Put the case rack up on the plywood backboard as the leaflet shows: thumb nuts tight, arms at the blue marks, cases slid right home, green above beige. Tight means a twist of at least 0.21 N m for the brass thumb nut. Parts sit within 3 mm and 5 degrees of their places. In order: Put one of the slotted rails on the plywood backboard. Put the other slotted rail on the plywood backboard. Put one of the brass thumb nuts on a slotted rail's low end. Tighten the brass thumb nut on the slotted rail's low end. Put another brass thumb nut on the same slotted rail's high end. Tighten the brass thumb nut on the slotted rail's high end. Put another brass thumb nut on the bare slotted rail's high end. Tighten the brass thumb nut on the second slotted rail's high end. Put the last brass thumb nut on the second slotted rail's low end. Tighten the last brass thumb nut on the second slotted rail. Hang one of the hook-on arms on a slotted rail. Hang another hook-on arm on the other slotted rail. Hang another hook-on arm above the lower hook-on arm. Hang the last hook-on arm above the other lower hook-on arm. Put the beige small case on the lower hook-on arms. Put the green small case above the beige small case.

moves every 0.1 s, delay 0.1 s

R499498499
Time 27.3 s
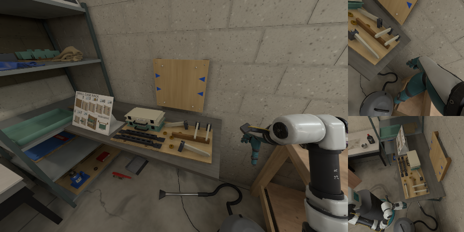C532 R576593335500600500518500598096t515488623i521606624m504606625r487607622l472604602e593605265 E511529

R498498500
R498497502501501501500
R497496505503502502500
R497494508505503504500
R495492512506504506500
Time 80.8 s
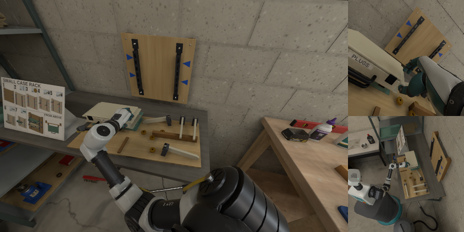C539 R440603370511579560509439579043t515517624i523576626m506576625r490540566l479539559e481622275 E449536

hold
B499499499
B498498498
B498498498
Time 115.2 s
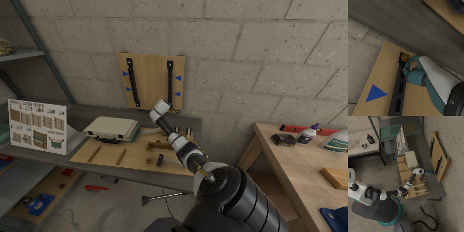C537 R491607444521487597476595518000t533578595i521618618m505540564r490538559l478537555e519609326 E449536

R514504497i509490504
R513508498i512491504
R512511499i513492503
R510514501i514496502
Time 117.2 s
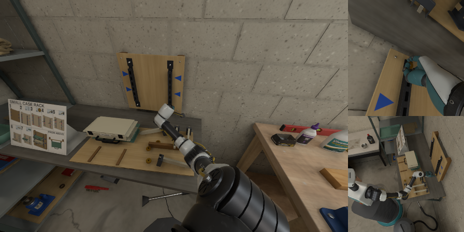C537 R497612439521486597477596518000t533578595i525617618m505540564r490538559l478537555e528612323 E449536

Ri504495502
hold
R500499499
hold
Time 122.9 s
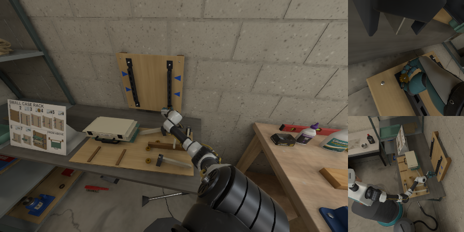C537 R492626445518501598418556514020t511529624i526564625m504564624r490543556l478541551e535612322 E449536

hold
Rt511538482m501483492
Rt507524492i496487496m501489496
R498497497t501504499i499498499m500498499
R498497496t500498500i500502500m499501500
Rt500497500i500504500m499503500
Rt501493500i500508500m500508500r500499501l500499501
R500499496t502491500i499509499m501509500r500499502l501498503
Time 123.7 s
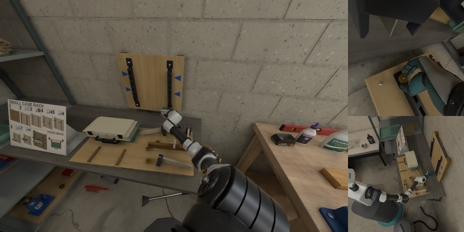C537 R491625444518501598418556514027t512525624i526568626m504567625r490543556l478541551e535612322 E449536

R501500496t503493500i498506499m502506500r500498506l501498505
Rt502497500i498502500r500499504
Rt501500500r500499507
Rr500499505l500501503
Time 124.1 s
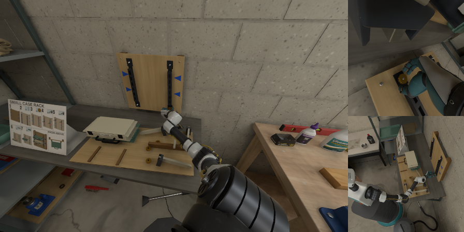C537 R491626444518501598418556514041t514518624i524575625m506574625r490541561l479539555e536612322 E449536

Rt501501500
Rl500500503
R500497499500500497500
R500497499499500492500
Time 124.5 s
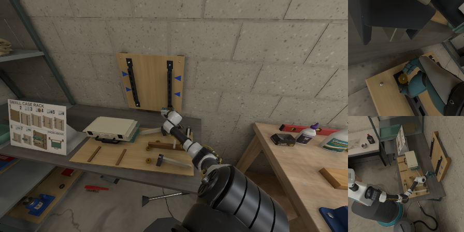C537 R491625444518501598418556514040t515519624i524574625m506574625r490540566l478540559e536612322 E449536

R500498499498500487500
R500498499497500484500
R500498499497500482500
R500498499497500482500
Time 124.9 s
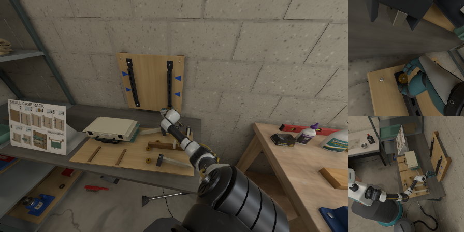C537 R491625444518500598430571512040t515519624i524574625m506574625r490540566l478539559e533612323 E449536

R500498499496500481500
R500498499496500481500
R500497499497500481500
R500498499497501481500
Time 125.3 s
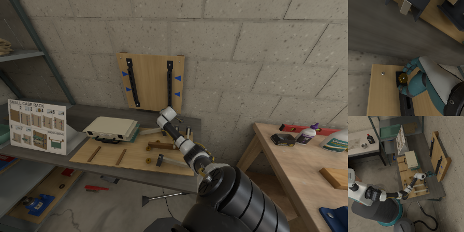C537 R491625444517500599451587508040t515519624i524574625m506574625r490540566l478539559e526611324 E449536

R500497499497501482500
R500498498497500482500
R500497498498500485500t499500501
R500497499498500489500t499502501i500496500m501497501
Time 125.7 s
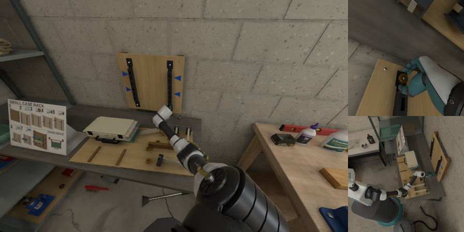C537 R492626444517500599475597505039t516520624i524574625m506574625r490540566l478539559e519610325 E449536

R500497500499500494500t499504500i500495500m501496500
R501497500t499505500i500495500m500496500
R501498500t500505500i500495500m500495500
Rt500504500i500495500m500495500
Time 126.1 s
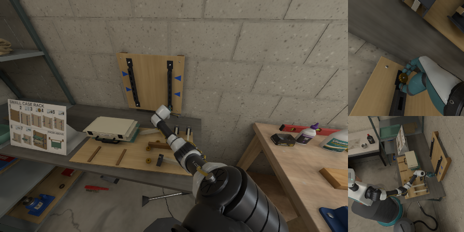C537 R492625445517500599482598503030t515524624i524569625m506570625r490540566l478539559e516609326 E449536

Rt500504500i500495500m500495500
Rt500499500i499500500m500495500
Rt501511497i499494498m500495498
Rt503526491i498486496m499489495r500500497l501500498
Rt504534487i498482494m499486493
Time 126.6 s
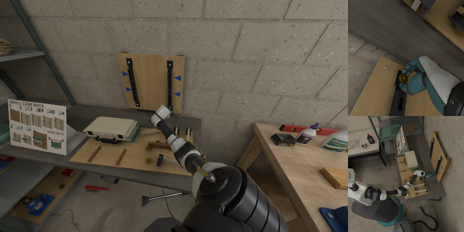C537 R492625445517500599482598503024t515527624i524567625m506565625r490540566l478539559e515609326 E449536

Rt503528490i498485495m499489495r500500497l501500497
R501498498501500503500t503529489i497483495m500488495r500500497
R501498498501500507500t504533486i497481493m500486494l501500498
R501498498502500512500t504535485i497480493m500485494r500500497l500500498
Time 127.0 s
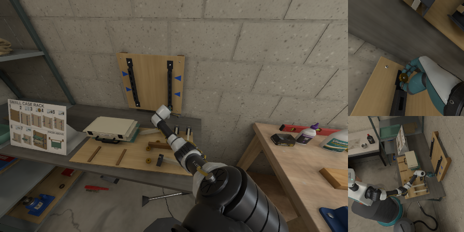C537 R492625445517500598480598504021t514529624i524566625m506564624r490540562l479539556e516609326 E449536

R500498498503500516500t506538482i497478492m500483492r500500497l500500498
R500498498503500518500l500500498
R500498498503500519500i496480493r500501497l500501498
R500498498504500519500t510537483m498482492l500501498
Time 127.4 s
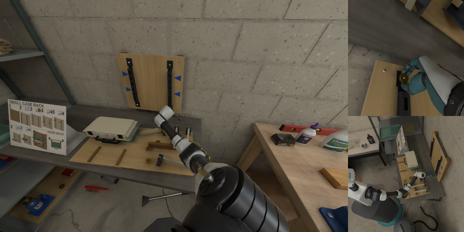C537 R492625445518500598459591507020t510529624i526564625m508565625r490540559l479539553e521610325 E449536

R500498498504500520500
R499497498504500520500t514537482r499501499l500501499
R499497498504500520500
R499497498504500519500t517538482m498481491r499502499l500501499
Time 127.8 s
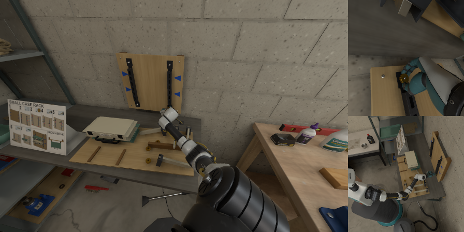C537 R492626445518501598436576511019t507530623i525563625m507565625r490541557l478541552e528611324 E449536

R499497498504499518500
R499497498503499515500
R499497498503500512500t519538482
R499497498502500508500
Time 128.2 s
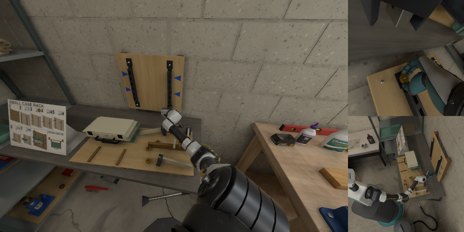C537 R492625445517501598421560513019t507530623i525563625m505565625r490543556l478542551e534612323 E449536

Ri495481492
Rt520538481
hold
Rt519538481i496479492m501485493
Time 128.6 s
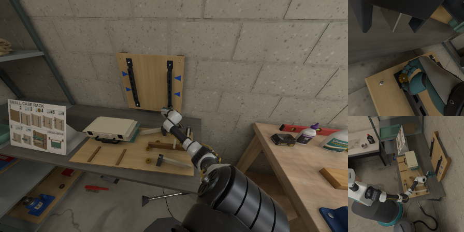C537 R491625445517500598419556514018t510530623i525565625m504562624r490543556l478542551e535612323 E449536

Rt512524492i497486496m501492497
R500500496t502504499i499497499m500499499
Rt499498500i499501500m499502500
Rt499496500i499503500m499504500
R501500496t501491500i499507500m500508500r500499501l500499501
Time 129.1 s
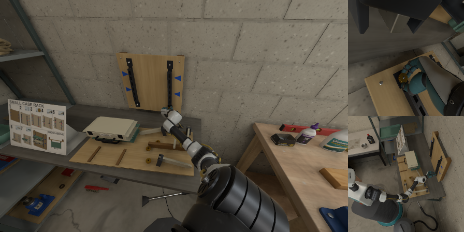C537 R491625445517500598418556514022t509528624i525567625m504563624r490543556l478542551e535612323 E449536

R501499495t504489500i499511499m501513500r501497503
R500498496t505492501i499505500m501508501r500498506l501498505
Rt504497501m501504501r500499504l501499504
R500498498t502501501m501500501r500500503
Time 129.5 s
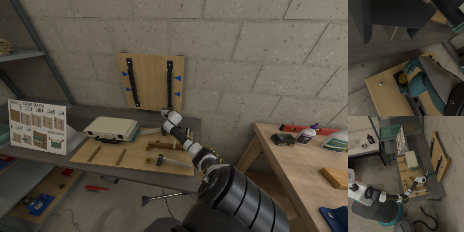C537 R491625444517500598418556514043t513517624i524576625m505575625r490540560l478540554e536612322 E449536

Rt501502500r500500502l501499503
Rr500500502
R500498498t501501500r500500502
R498498488r500500502l500500502
R495498475t501498500i500502500m500502500r500500502
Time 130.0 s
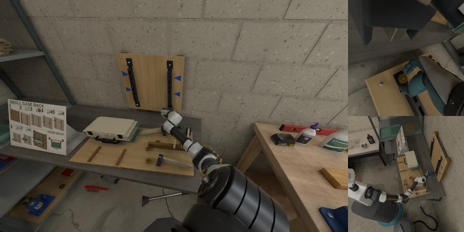C537 R491625443517500598418556514040t515519624i524574625m506575625r490540564l479539558e536612322 E449536

R491497464494502505500t500498500r500500502
R486495459487505510500
R482494459481507513500
R480495459477507515500
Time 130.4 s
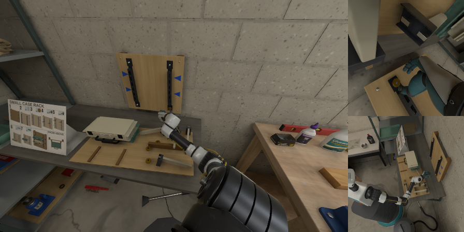C537 R487625429521513597414550512044t515518625i524576626m506576625r490540566l479539559e542615318 E449536

R479496460475507516500
R480496460475507515500
R480496460475507515500
R481496460474507515500
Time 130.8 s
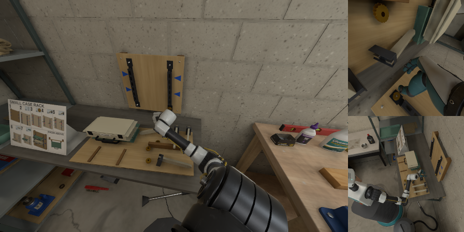C537 R480626413523548585406534506044t515518625i524576625m506577625r490540566l479539559e542615318 E449536

R481498459474507514500
R482500459473507513500
R482503458473507513500
R483505459473507512500
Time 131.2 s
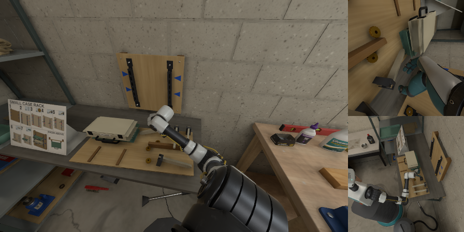C537 R472627396518578560402518506044t515518625i524576625m506577625r490540566l479539559e541614319 E449536

R483507459473507511500
R483508459472507511500
R484508461474506510500
R486509464476506509500
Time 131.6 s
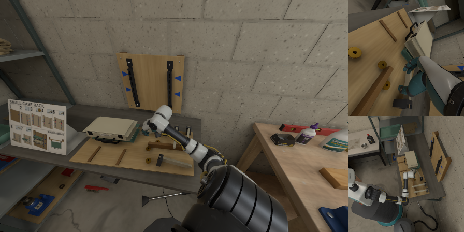C537 R465632379509596526401506511044t515518625i524576626m506577625r490540566l479539559e542613320 E449536

R488508471480505507500
R491507478485504506500
R494504487491502504500
hold
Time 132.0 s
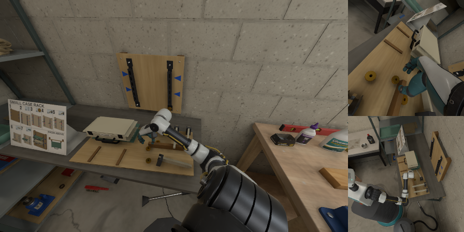C537 R461635367501600501401501517044t515518625i524576626m506577625r490540566l479539559e544613319 E449536

R499499498
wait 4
R499499499
hold
hold
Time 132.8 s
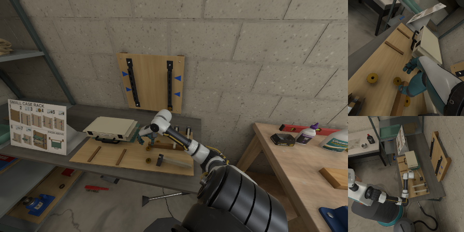C537 R460636367500600499401500517044t515518625i524576626m506577625r490540566l479539559e544613319 E449536

hold
R500509500
R500519500
R500523499
R500520499
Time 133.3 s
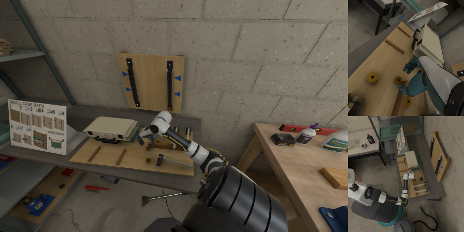C537 R460640367500600499401500517044t515518625i524576625m506577625r490540566l479539559e544615318 E449536

R500516499
R499512499
R499506499
R500502499
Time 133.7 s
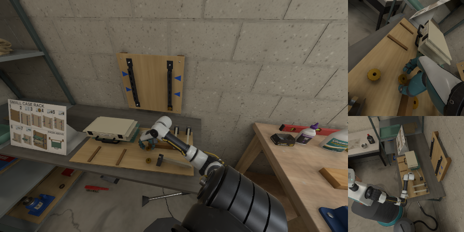C537 R460647367500600499401500517044t515518625i524576626m506577625r490540566l479539559e542618314 E449536

hold
hold
hold
R500499499t500506500i500495500m500495500
R500500499
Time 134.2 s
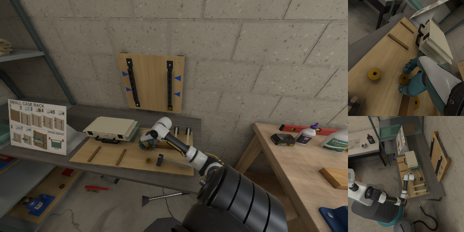C537 R460648367500600499401500517044t515518625i524576625m506577625r490540566l479539559e542618314 E449536

Ri500495500m500495500
R500499499t500505500i500494500m500495500
Rt500504500i500495500m500495500
Rt500504500i500494500m500495500
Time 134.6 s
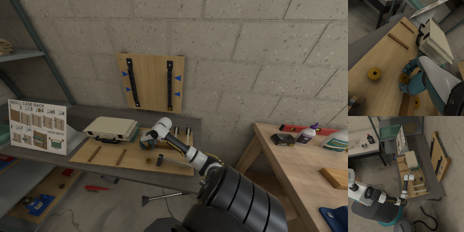C537 R460648367500600499401500517031t515524625i524570626m506571625r490540566l479539559e542618314 E449536

Rt500505500i500494500m500495500
Rt500500499i500499500m500495500
Rm500497500
Rt502517495i498491497m500494497r500500499l500501499
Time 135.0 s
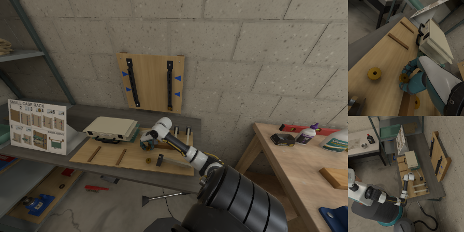C537 R460648367500600499401500517025t515525625i524566626m506565626r490540566l479539559e543618314 E449536

Rt503532489i498484495m500488494r500500497l500500498
R500491499t502528492i498486496m500490495l501500497
R500478499t503529490i498484495m499488495r500500497l501501497
R501462503503499499500r500500497
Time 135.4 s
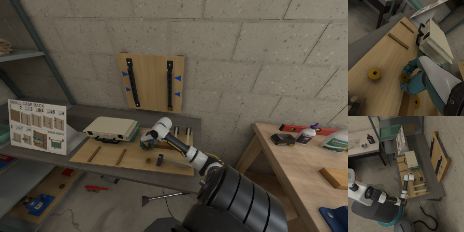C537 R461648367500600499401500517022t515528624i524566626m506564625r490540563l479539557e543618314 E449536

R504450510507498497500i497483495r500500497l501501498
R507445520513496495500t504532487i497481493m500486493r500500497l500500498
R511445529519493493500t505535485i496479493m500485493l500500498
R513447535523492492500t505538482i496477491m500483492r500501497l500500498
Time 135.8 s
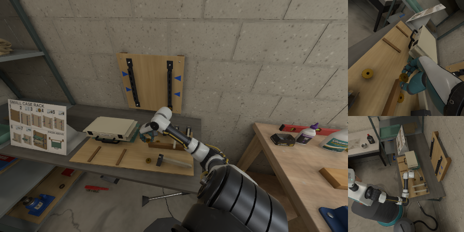C537 R462631372503600509401502514021t514528624i524566626m505564625r490540560l479540554e544611322 E449536

R515447537525492491500l500501498
R516447538525492490500
R516447537525493490500r500501499l500501499
R516448536524493490500
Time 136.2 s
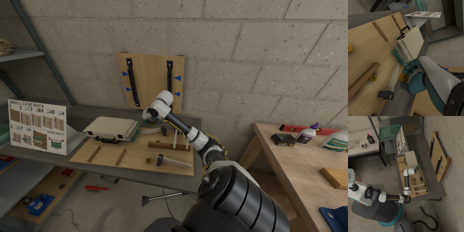C537 R468609388512590541401511505021t515529624i523566626m505563625r490541557l479541552e541603329 E449536

R516448536525493490500
R517448536525494490500r499501499
R517448536525494490500
R517447536524494489500
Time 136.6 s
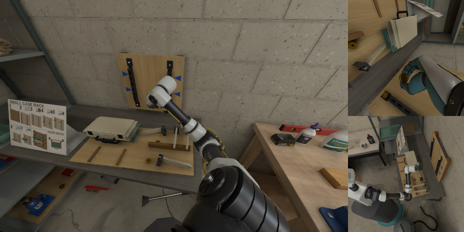C537 R475589404518569570403523502021t515529624i523566626m505563625r490542557l478541551e537597334 E449536

R517448536524495489500
R517447536524495489500
R517448535524495488500
R517448535523496488500
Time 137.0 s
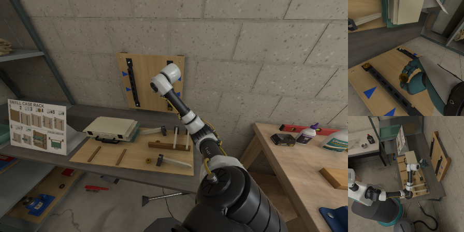C537 R482567420520540589407536504021t515529624i523566626m505563625r490542556l478541551e533591338 E449536

R515453532522497489500
R513461528519497491500
R510472521514498493500
R507482514509499496500
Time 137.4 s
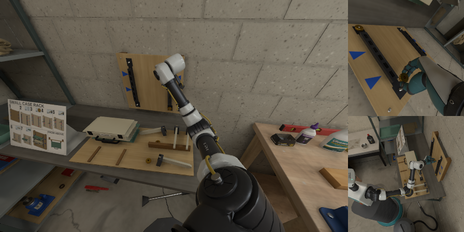C537 R489548435519509598413548512021t515529624i523566626m505563625r490542556l478541551e529586341 E449536

R503490506505499498500
R501495502
hold
hold
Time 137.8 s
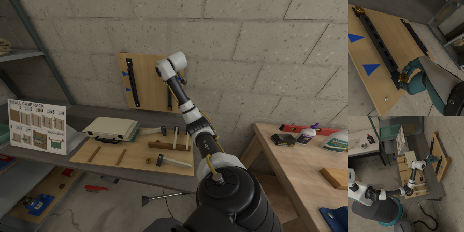C537 R491543439518501598415550515021t515529624i523566626m505563625r490542556l478541551e528584341 E449536

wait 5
R500497497
hold
hold
hold
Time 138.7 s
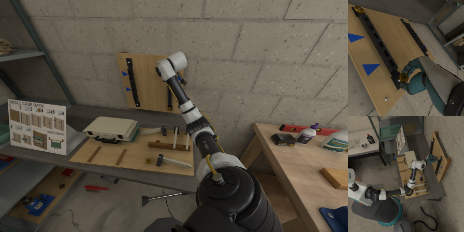C537 R490543439517501598415550515021t515529624i523566626m505563625r490542556l478541551e528584341 E449536

R501497499
R501496501
R501496503
R501496504
R501497504
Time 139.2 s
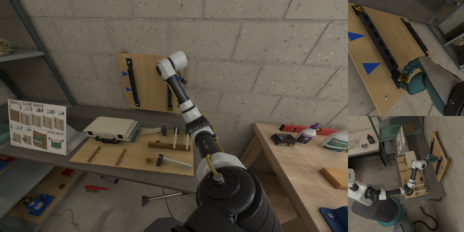C537 R491542440517501598415550515021t515529624i523566626m505563625r490542556l478541551e527583342 E449536

R501497504
R501498504
R502498506t504537483i497476490r500501499
R501497505
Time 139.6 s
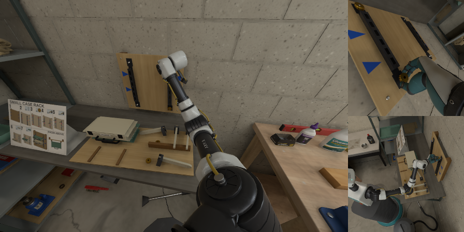C537 R491542443517501598415550515021t515529624i524566626m506564625r490542556l478541551e526583342 E449536

R501497504
R500497502
R501497502
hold
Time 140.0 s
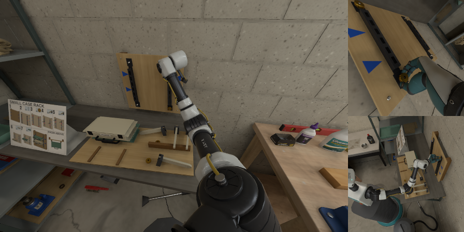C537 R491542445517501598415550515020t514529624i525565625m506563625r490543556l478541551e524582343 E449536

hold
R500498499
hold
hold
hold
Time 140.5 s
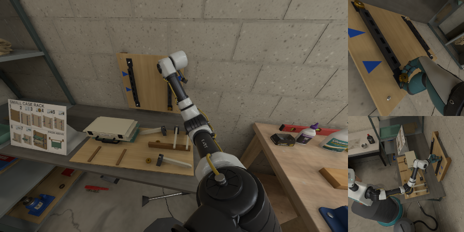C537 R492543444517501598415550515020t514529624i525565625m506563625r490543556l478541551e525582343 E449536

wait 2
R500497501t503524492i497485495m500490496
R500497502t500504499i499497499m500498499
Rt500498500i500502500m500502500
R501497502t500497500i500504500m500504500
Rt500492500i500507500m500508500r500499501l500499501
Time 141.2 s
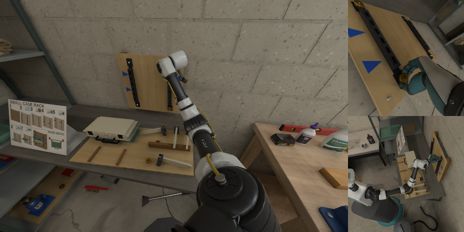C537 R491542445517501598415550515023t515527624i525567625m506564625r490543556l478541551e524582343 E449536

R500498497t500489500i499511500m500512501r500499502l500499504
R498497486t500492500i499506500m500508501r500498506l500499503
R497494476501501497500t500497500i499502500r500499504l501499506
R499485476501502491500
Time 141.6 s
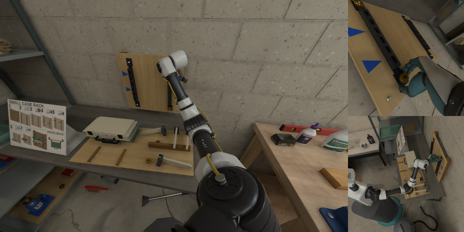C537 R491542444517501598415550515044t514518624i524577626m506575625r490541559l478540554e525582342 E449536

R501474482501503484500i500499500r500498503l501499504
R503466489501504479500r500498503
R504465493500505476500r500499503
R506468496500505477500
